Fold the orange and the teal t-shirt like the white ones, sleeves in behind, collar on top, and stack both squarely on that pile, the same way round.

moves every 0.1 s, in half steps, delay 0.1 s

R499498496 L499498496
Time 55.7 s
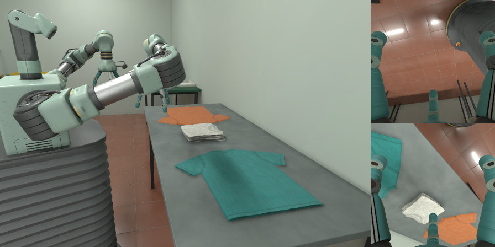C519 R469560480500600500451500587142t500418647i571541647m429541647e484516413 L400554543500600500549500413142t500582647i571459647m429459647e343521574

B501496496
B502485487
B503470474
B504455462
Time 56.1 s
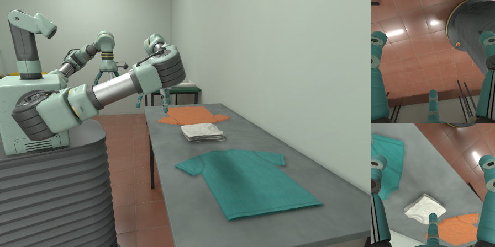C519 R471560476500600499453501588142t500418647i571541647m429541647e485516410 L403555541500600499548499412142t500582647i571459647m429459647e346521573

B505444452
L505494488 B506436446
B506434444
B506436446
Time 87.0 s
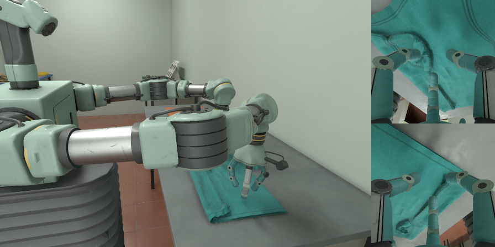C519 R543599389495600499402495479045t500469647i527516647m473515647e501536334 L533599461495600499598505521046t500531647i527484647m473485647e469544487

hold
R474504498499500498500 L474504490501500497500
R452512494501500496500 L451510484503500495500
R437522493502500493500 L434518479502500493500
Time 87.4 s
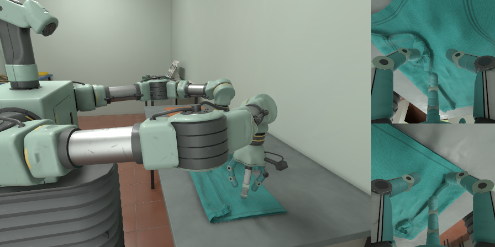C519 R542600389496600499402496479045t500469647i527516647m473515647e501537334 L531600460495600499598505521046t500531647i527484647m473485647e469544487

R436524491 L433520480500500494500
R443526493501500496500 L439522480500500494500
R452526494501500497500 L448526483
R461528496501500497500 L458526486
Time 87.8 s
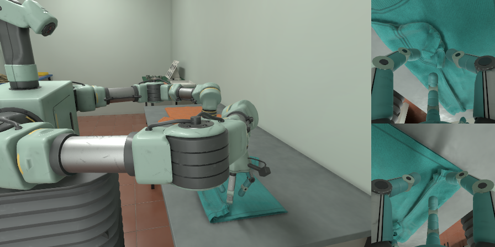C519 R532604387499600500402499479045t500469647i527516647m473515647e501539325 L521603457499600500598501521046t500531647i527484647m473485647e464549496

R469528495501500497500 L465528490
R475530495 L475532493
R480532498 L479536494
R487530498 L486534496
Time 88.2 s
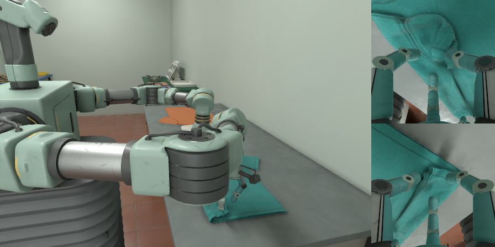C519 R527609387500600501402501479045t500469647i527516647m473515647e500542322 L516609455500600500598500521046t500531647i527484647m473485647e461553500

R491528499 L489530499
R497520499 L498520501
R503512501 L507512502
R509504501 L518504503
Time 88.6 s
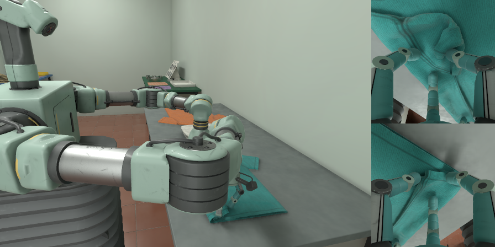C519 R526614387500600501402500479045t500469647i527516647m473515647e500546321 L515614455499600500598501521046t500531647i527484647m473485647e461557500

R513502502 L525502505
R516500503 L530500507
R518500505 L534498508
R521498506 L538498509
